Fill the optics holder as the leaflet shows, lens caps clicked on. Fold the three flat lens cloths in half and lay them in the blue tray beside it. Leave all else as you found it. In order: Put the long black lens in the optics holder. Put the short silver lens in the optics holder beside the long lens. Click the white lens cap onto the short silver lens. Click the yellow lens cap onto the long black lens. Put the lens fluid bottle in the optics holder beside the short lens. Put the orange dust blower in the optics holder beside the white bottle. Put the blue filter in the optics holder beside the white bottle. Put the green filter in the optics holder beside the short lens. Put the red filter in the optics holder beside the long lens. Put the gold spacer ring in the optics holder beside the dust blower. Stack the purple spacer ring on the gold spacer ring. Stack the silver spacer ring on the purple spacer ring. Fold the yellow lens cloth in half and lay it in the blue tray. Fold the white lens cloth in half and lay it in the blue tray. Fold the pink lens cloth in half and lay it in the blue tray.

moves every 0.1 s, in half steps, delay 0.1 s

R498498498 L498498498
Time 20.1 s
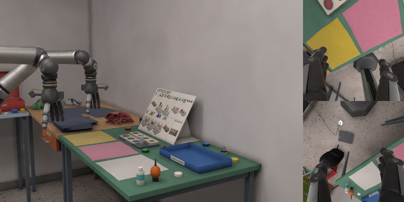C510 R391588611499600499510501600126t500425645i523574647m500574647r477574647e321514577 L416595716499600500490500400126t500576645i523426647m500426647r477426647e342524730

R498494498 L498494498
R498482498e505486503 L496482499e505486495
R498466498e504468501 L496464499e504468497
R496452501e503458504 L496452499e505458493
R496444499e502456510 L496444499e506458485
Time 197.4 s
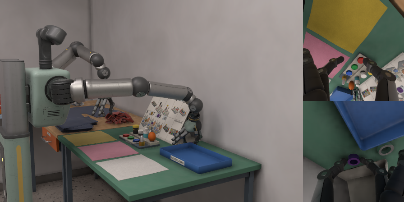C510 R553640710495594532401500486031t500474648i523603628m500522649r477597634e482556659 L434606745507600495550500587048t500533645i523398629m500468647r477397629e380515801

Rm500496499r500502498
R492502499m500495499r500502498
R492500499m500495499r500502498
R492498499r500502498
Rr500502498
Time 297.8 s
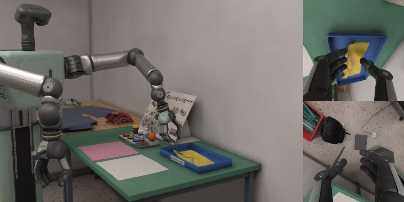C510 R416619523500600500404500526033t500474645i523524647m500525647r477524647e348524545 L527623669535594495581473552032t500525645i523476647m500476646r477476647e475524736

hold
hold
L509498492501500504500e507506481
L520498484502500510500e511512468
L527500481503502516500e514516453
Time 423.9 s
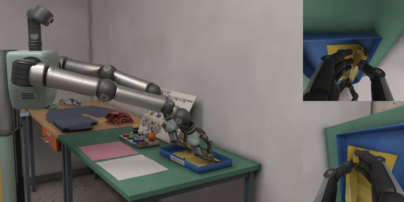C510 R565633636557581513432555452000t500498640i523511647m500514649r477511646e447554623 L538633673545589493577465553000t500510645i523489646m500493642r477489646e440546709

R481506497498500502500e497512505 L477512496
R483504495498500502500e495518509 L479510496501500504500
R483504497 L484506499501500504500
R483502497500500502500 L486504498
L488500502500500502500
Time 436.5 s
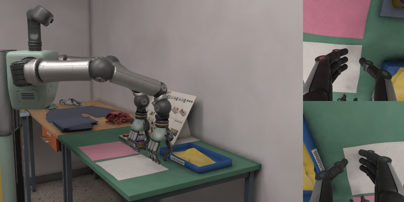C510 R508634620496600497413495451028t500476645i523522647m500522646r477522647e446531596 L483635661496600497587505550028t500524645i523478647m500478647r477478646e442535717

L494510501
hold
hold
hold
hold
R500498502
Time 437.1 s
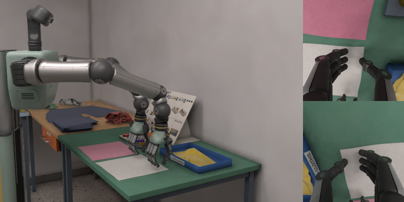C510 R507636620496600497413495450028t500476645i523522647m500522646r477522647e446532596 L483636661495600497587505550028t500524645i523478647m500478647r477478646e442536717

R502498502
R500498502
hold
hold
R496504503 L496504503
R496508503 L496510501
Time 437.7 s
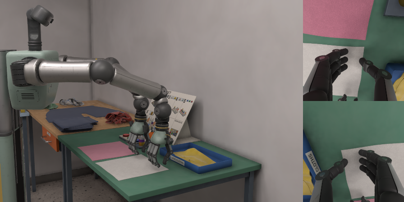C510 R508636620496600497413495450028t500476645i523522647m500522646r477522647e446533597 L483636661495600497587505550028t500524645i523478647m500478647r477478646e442536717

R498512502 L496514501
R499514504 L496514501
R497512505 L496512501
R496508503 L496510501
R496504501
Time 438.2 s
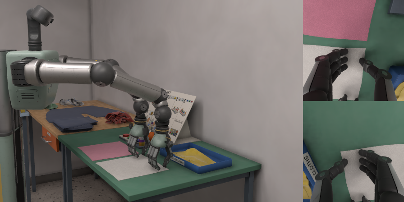C510 R508640620496600497413495450028t500476645i523522647m500522646r477522647e447535599 L482640660495600497587505550028t500524645i523478647m500478647r477478646e442538716

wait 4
R496502503 L496500503
L496502503
hold
R496502501
Rt500499501
hold
Rt500500501i500498500m500499500r500498500 Lt500499501i500502500m500502500r500501500
R496504501499500504500t500504500i500495500m500496500r500495500 L496502501498500502500t500496500i500505500m500506500r500505500
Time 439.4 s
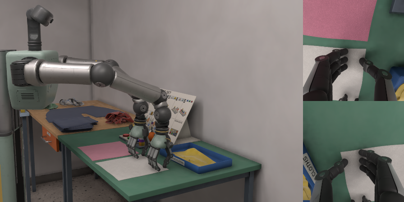C510 R508640620496600498413495450027t500477645i523522647m500522646r477522647e447536598 L482641660496600497587505550028t500524645i523478647m500478647r477478646e442539716

R494504501497500507500t500505500i500495500r500495500 L496504501499500504500t500495500
Ri500495500m500496500r500495500 L494504501t500495500i500505500m500506500r500505500
R489506498t500505500i500495500m500496500r500495500 L492504499498500502500t500499500i500505500m500506500r500505500
Rt500505500i500495500m500496500r500495500 L489504498i500505500m500506500r500505500
R487506496t500506500i500495500m500496500r500495500 L489506498i500505500m500506500r500505500
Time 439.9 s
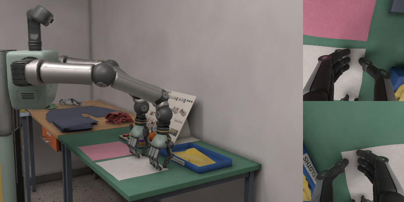C510 R508640620494600497413494451021t500478645i523515647m500517646r477515647e447536600 L482640660495600497586506550019t500523645i523485647m500486647r477485647e442539716

R487506496i500495500m500496500r500495500 L489506498t500499500i500505500m500506500r500505500
R487506496t500507499i500495500m500496500r500495500 L489506498i500505500m500506500r500505500
Rt500507499i500495500m500495500r500495500 L487506496i500505500m500506500r500505500
R489508496t500507499i500495500m500495500r500495500 Lt500498499i500505500m500506499r500505500
R489506496t500507499i500494500m500495500r500495500 Li500505500m500506499r500505500
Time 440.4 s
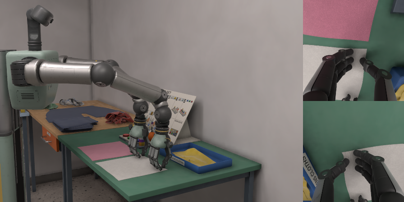C510 R507640620494600497413494450011t500481646i523507647m500510646r477508647e447536599 L482640660495600497586506550014t500526646i523492647m500495647r477492647e442539716

Rt500507499i500494500m500495500r500494500 L489506498t500498499i500505500r500505500
R491506495t500507499i500495500m500495500r500494500 Li500506500r500505500
Rt500507499m500495500 Lt500495499i500501499r500501499
Rm500495500 Lt500487497i500503498m500503499r500503498
R491506497t500507499m500496500 Lt500497499i500501500m500500501r500501500
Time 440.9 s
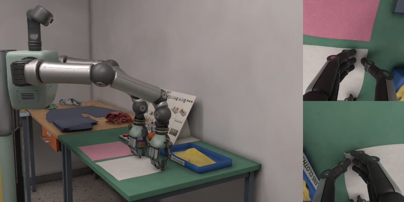C510 R507640620494600497413493450001t500485646i523501647m500504647r477501647e447536599 L481640659495600497586506550011t500528645i523498647m500500646r477498647e442539716

Lt500491497i500505498m500503498r500505498
Rt500507499 Lt500501501i500499501m500499501r500499501
Rt500507499 Lt500499500i500499500m500501500r500499500
Rt500508499 Lt500492498i500503499m500503499r500502499
Rt500508499 Lt500483494i500508496m500508495r500508496
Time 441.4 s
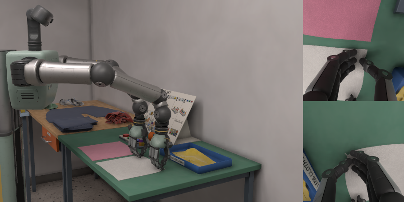C510 R507640620494600497413493450000t500488646i523501647m500503648r477500647e447535599 L481641659495600497586506550004t500524644i523500646m500502646r477500646e442539716

Rt500507497i500497499m500495498r500498499 Lt500480493i500509496m500509495r500509496
Rt500515493i500493497m500491496r500494497 Lt500504502i500497502m500496502r500496502
Rt500522488i500490495m500488494r500490495 Lt500503503r500495504
Rt500523487i500491494m500487493r500491495 Lt500501502
Rt500521488i500494496 Lt500499502
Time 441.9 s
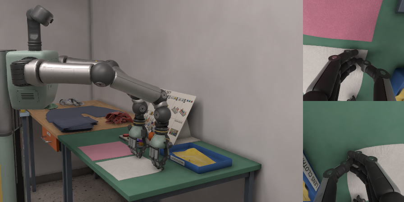C510 R507640620494600497413493450000t500493645i523492643m500504648r477492643e447536599 L480641659494600496587507550000t500517644i523501646m500501646r477500646e442539716

Ri500498499 Lt500498501
Lt500495501i500494501m500494500r500494500
R493498497t500513492i500506502m500490495r500506502 L496496501t500498501i500487500m500488500r500487500
R493488497t500496498i500522505m500506499r500522505 L496486501t500502501i500484500m500485500r500484500
R493484495501500496500t500479501i500534505m500520499r500535505 L496482501502500498500t500508501i500485500m500485500r500485500
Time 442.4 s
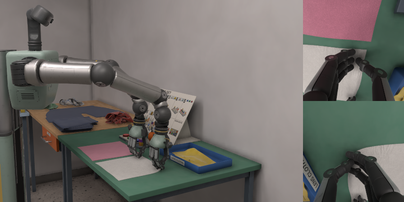C510 R506640619493600496413492451000t500494643i523497643m500507647r477496643e447535598 L480640659494600496587507550006t500514645i523490646m500490647r477490647e442538716

R489484498505500491500t500476502i500528503r500529504 L494484499503500493500t500511500i500486500m500486500r500487500
R485490496t500479502i500520501m500519500r500523501 L489490498503500493500t500512500i500487500m500487500r500488500
R486494498i500512500 L490496500t500512499i500488500m500488500r500488500
R490498500 L494500501
Lm500496500
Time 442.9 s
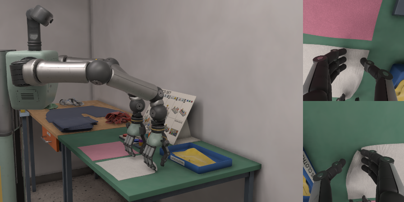C510 R504638618497600499413497450042t500469645i523528647m500529647r477529646e444533591 L479638658497600498587503550040t500529645i523472646m500471647r477472647e442536717

hold
R496498501500500498500 Lt500501500
hold
hold
R503498506 L496500501
